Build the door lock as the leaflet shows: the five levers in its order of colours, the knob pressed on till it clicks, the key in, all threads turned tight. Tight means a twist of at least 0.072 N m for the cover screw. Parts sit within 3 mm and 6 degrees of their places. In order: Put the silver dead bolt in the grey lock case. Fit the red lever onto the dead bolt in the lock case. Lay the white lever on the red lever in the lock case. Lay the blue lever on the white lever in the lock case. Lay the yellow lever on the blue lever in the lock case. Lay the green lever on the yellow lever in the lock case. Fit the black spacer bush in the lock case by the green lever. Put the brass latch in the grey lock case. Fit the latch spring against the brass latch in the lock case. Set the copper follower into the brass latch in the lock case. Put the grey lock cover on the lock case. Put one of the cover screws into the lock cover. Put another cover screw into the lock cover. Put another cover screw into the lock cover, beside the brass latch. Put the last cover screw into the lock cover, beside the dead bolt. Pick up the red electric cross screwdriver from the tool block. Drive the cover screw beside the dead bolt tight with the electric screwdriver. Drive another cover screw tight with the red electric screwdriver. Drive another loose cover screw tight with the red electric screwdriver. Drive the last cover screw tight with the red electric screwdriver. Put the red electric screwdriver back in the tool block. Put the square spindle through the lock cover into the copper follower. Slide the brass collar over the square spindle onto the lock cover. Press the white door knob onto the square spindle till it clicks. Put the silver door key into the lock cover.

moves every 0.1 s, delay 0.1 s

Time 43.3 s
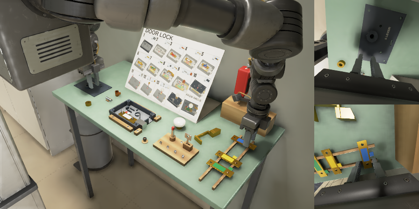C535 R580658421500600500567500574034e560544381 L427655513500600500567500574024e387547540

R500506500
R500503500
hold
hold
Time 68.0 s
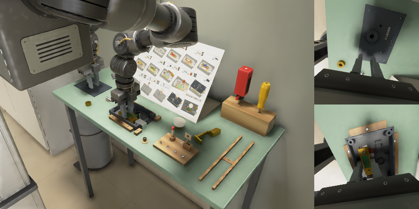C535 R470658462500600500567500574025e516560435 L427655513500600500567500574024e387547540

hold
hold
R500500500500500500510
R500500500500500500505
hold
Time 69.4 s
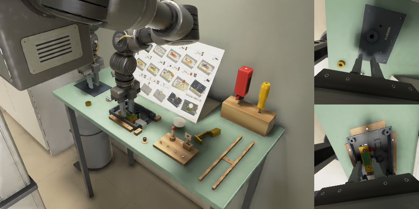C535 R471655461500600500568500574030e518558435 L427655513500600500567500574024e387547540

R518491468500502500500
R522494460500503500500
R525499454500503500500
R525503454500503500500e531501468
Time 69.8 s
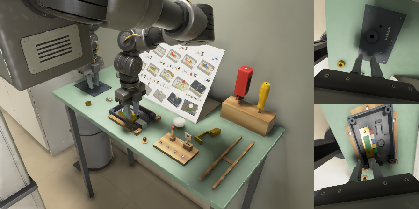C535 R478651449500600500570500572027e528557427 L427655513500600500567500574024e387547540

R522508460500503500497
R518511468
R512510478499502500500 L500500500
R507507487
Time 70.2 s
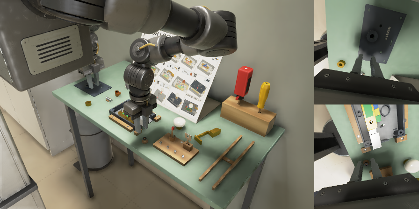C535 R487654432500600501572499569024e539559414 L427655513500600500567500574024e387547540

R503504494
hold
hold
hold
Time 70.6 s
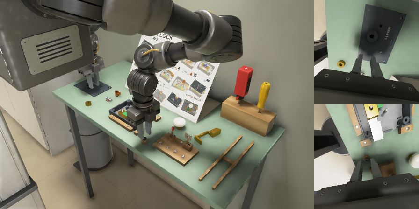C535 R489656429500600500573500568024e541560411 L427655513500600500567500574024e387547540

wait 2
R499503500
R499506500
R499510500
R500511500
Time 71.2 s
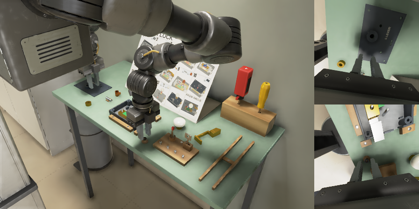C535 R489658429500600500573500568024e541561410 L427655513500600500567500574024e387547540

R500508499
R500503500
hold
R500500500
R500500500500500500476
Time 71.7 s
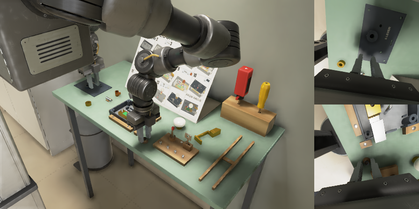C535 R489660429500600500573500568024e540563410 L427655513500600500567500574024e387547540

hold
hold
hold
hold
hold
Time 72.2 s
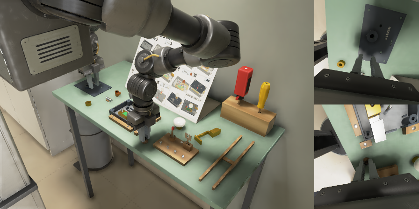C535 R489660429500600500573500568013e540563410 L427655513500600500567500574024e387547540

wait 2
R500497500
R500493500
R498488502
R496485505
R491484513
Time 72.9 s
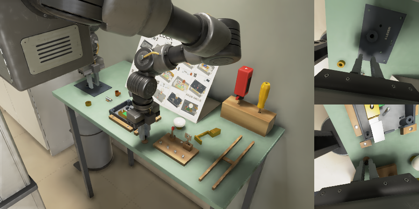C535 R488658429500600500573500568013e540561411 L427655513500600500567500574024e387547540

R486485523500500500500
R479488534
R474492542
R469496549
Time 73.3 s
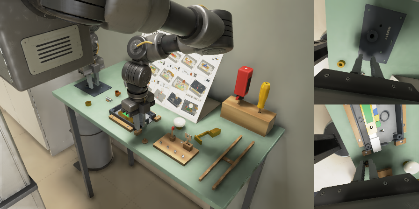C535 R483652438500600500573500568013e535558420 L427655513500600500567500574024e387547540

R467499552
R469501548
R474503540
R482504529
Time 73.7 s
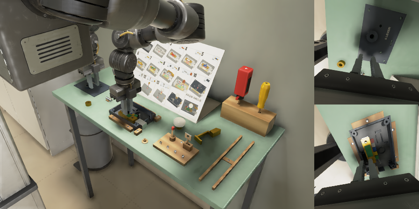C535 R470651459500600499573500568013e519557434 L427655513500600500567500574024e387547540

R488504519
R494504510
R498503504
hold
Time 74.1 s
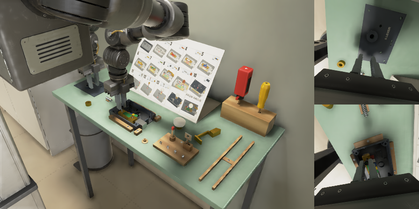C535 R464653468500600500573500568013e510558439 L427655513500600500567500574024e387547540

hold
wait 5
R500501500
R500504500
R500509500
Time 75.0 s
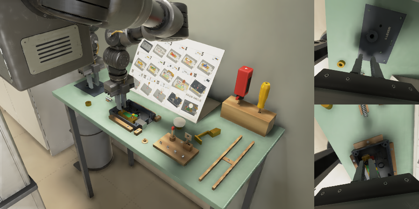C535 R464653468500600500573500568013e510558439 L427655513500600500567500574024e387547540

R500513500
R500510500
R500505500
hold
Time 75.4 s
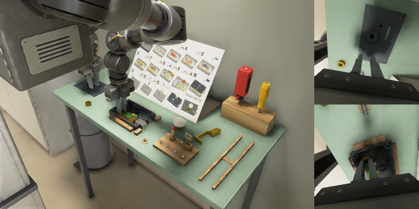C535 R464657468500600500573500568013e509560439 L427655513500600500567500574024e387547540

hold
R500500499500500500510
R500500499500500500506
hold
R500500500
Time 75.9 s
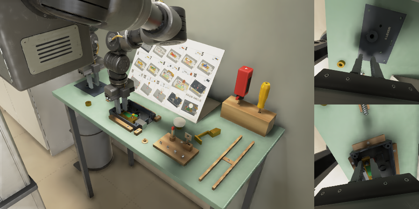C535 R464658468500600500573500568023e509561439 L427655513500600500567500574024e387547540

hold
hold
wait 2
R500497500
R501493500
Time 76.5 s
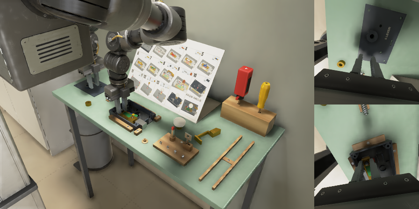C535 R464658468500600500573500568019e509561439 L427655513500600500567500574024e387547540

R503489499
R507486497500500500504
R516486495500501500500
R525488491500502500511
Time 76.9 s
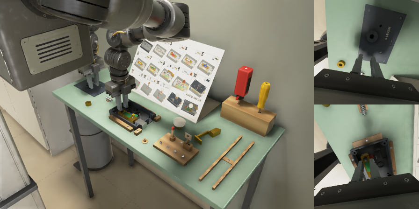C535 R466653467500600500573500568021e511558439 L427655513500600500567500574024e387547540

R537491487500502500500
R546492485500503500511
R555494482499503500500
R561496479500503500508e545485466
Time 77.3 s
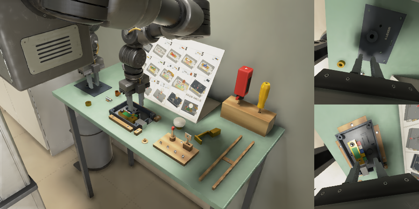C535 R485649461501600500576500565041e529553429 L427655513500600500567500574024e387547540

R564498478500504500500
R564498478500504500505
R563498478500504501500
R564499478500504500500
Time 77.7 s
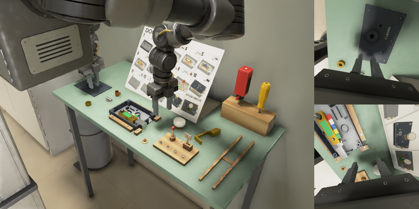C535 R509648453500600500579500561054e542548417 L427655513500600500567500574024e387547540

R564500478500504500500
R563502479500503500500
R559506480500503500500
R552511482500503500503
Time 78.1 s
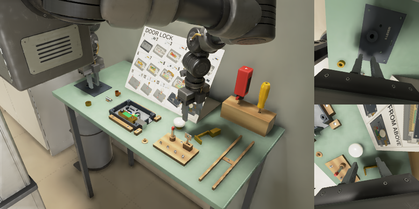C535 R535648445500600500582500557054e554544400 L427655513500600500567500574024e387547540

R544514485500503500500
R534513489
R523510492500501499500
R513506495500501499500
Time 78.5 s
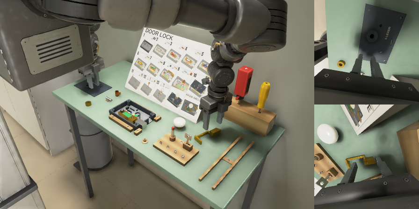C535 R552654439500600500584500554057e557545392 L427655513500600500567500574024e387547540

R505503498
R502501499
R500500500
hold
hold
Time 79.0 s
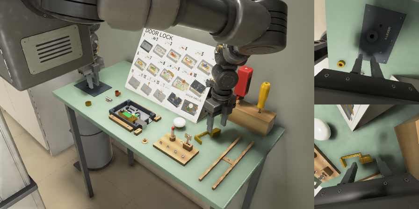C535 R555655438500600500584500554057e557546391 L427655513500600500567500574024e387547540

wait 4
R500503501
R499507501
R499514500
R500518499
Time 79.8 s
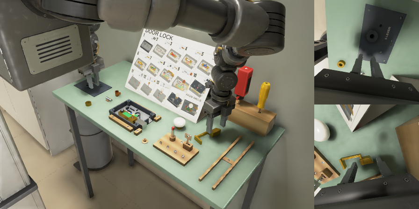C535 R554657438500600500584500554057e556547392 L427655513500600500567500574024e387547540

R500514499
R500506500
hold
R500500500
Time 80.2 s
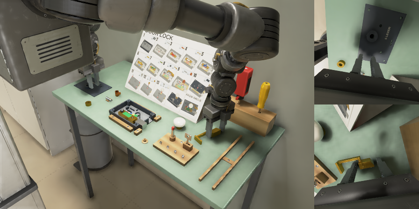C535 R554662438500600500584500554057e555550393 L427655513500600500567500574024e387547540

R500500500500500500460
R500500500500500500460
R500500500500500500460
R500500500500500500460
R500500500500500500460
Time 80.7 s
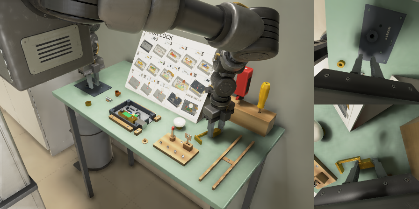C535 R554662438500600500584500554040e555550393 L427655513500600500567500574024e387547540

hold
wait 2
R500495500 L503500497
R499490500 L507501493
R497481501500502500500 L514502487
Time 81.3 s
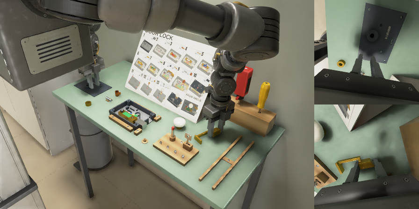C535 R554661438500600500584500554039e555550393 L428655513500600500567500574024e387547540

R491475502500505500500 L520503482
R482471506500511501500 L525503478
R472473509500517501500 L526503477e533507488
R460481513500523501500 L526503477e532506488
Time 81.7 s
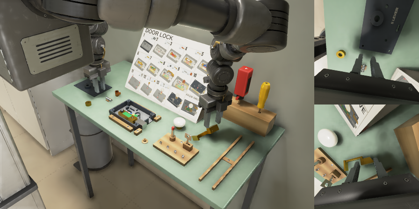C535 R549650440500600501590500544041e557545391 L437656505500600500567500574024e396550537

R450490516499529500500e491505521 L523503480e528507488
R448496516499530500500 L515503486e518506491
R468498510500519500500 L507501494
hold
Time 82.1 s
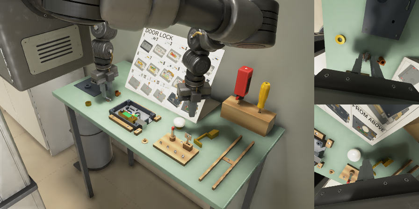C535 R529646446500600500600500506000e553547399 L445657498500600500567500574024e408553532

hold
hold
R504502498500497500510
R508503496500493500526
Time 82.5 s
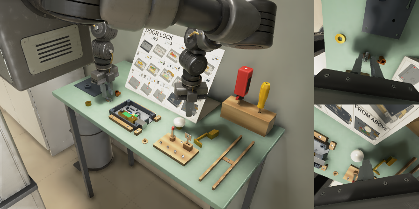C535 R529646446500600500600500505000e553547399 L445657497500600500567500574024e408553532

R517506493500487500500
R526509489500481500533
R532512486500476500500
R535512484500474500516
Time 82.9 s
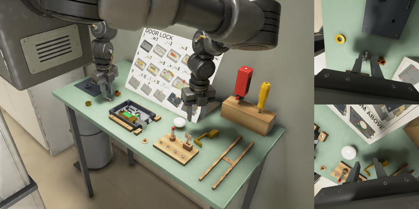C535 R537649443500600500596500527043e555546396 L445657498500600500567500574024e408553532

R533511485500475500500
R529510487500477500500
R521508490500483500500
R513505494500490500500
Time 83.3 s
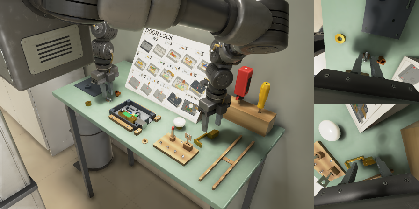C535 R551654437500600500582500558055e557545391 L445657498500600500567500574024e408553532

R506502497500495499500
hold
R500500500500500500500
hold
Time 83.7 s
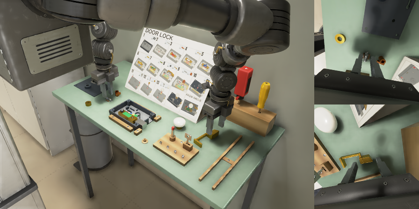C535 R553655436500600500577500563055e557545390 L445657498500600500567500574024e408553532

hold
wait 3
R499503500
R498507500
R498514500
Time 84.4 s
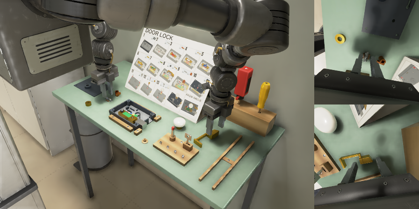C535 R553656436500600500578500563055e557545390 L445657498500600500567500574024e408553532

R499518500
R500513500
R500505500
R500501500501501500500
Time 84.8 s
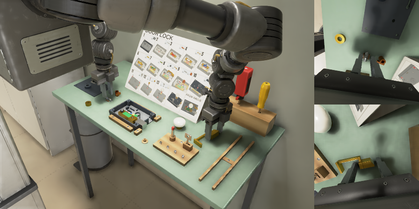C535 R553662436500600500578500563055e555550391 L445657498500600500567500574024e408553532

hold
hold
R500499500500500500460
R500500500500500500460
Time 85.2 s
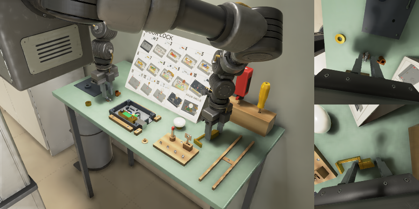C535 R552662436500600501578500562055e555550391 L445657498500600500567500574024e408553532

R500500500500500500460
R500500500500500500460
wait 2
R500496500 L501500499
R499491500 L502500498
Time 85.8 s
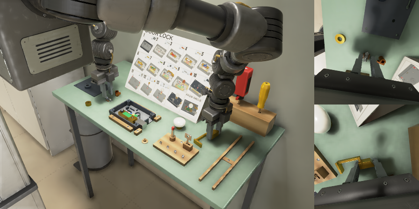C535 R552662436500600501578500562039e555550391 L445657498500600500567500574024e408553532

R497483501500502500500 L502500497
R492477503500505500500 L502500497
R482473507500511500500
R472473510500518500500
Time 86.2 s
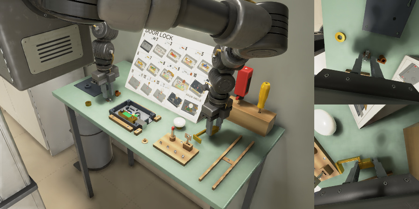C535 R551656436500600501580499560039e557546390 L446657497500600500567500574024e409553532

R461478514499526500500
R451485518499532501500
R443493521500537501500e486511528
R437497523500541500500
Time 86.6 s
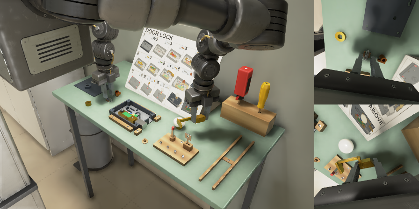C535 R536647442500600500596500529039e556545394 L446657497500600500567500574024e409553532

R435500523500543500500
R437502522500541500500
R443505520500537501500e470513539
R451508518500532501500e471509535
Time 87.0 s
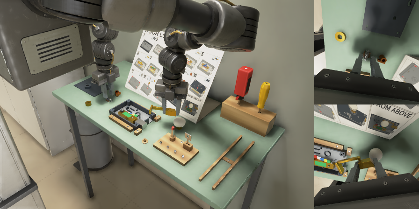C535 R510647451501600501596500470039e546553409 L446657497500600500567500574024e409553532

R463511514500526501500e474512525
R473512509500519500500
R484510505501511500500
R492507502501505500500
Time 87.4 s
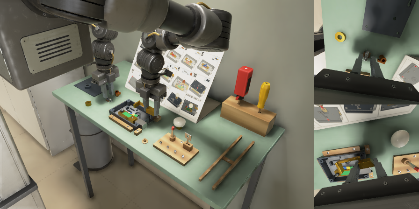C535 R493651457500600500577500437039e535558420 L446658497500600500567500574024e409553532

R498503501
hold
hold
hold
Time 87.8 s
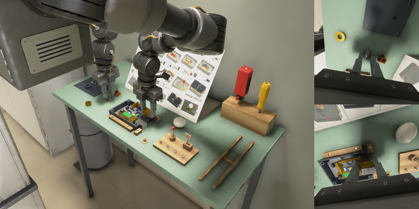C535 R491653458500600501575500433039e533560421 L446657497500600500567500574024e409553532

hold
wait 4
R500499500500501500500 L500503499
R500500501 L500506499500501499500
R500504501501501500500 L500509499
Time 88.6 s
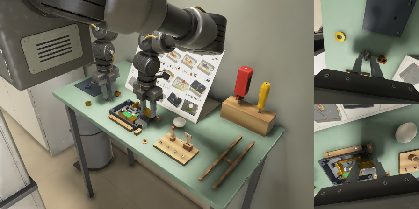C535 R491653458500600501574500433039e533560421 L446658496500600500567500574024e409553531

R500507500 L499511500
L499508500
L500503500
R500499500
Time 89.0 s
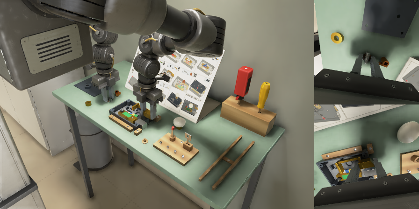C535 R491656458500600501574501432039e533562420 L446662497500600500568500573024e409556531

hold
L500500499500500500476
hold
L500500500
hold
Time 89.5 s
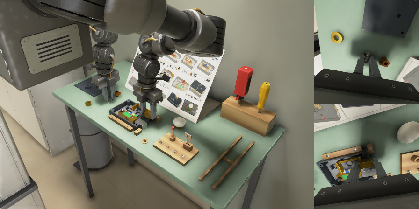C535 R491656458500600501574501432039e533562420 L446662496500600500568500573012e409556530

hold
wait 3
R500502500499500499500
R500504499498500497500
R500505499498500497500
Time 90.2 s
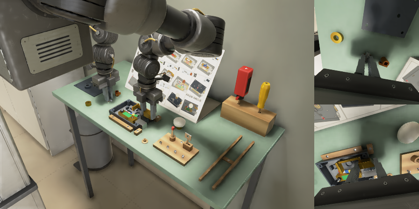C535 R491656458501600500574499432039e532562420 L446662496500600500568500573011e409556531

R500504500498500497500
R500503500
R500502500
R499501500
